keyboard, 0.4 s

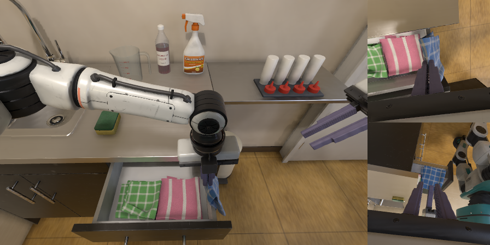R 327 339 272, -70 71 -8, 10 -1 -99, 27. L 67 456 216, 10 100 0, 100 -10 0, 3. Base. Head 0 46. Camera 1369, 0 72 70, 100 0 0

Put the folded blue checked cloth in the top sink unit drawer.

L> a19 f19 j1 x3
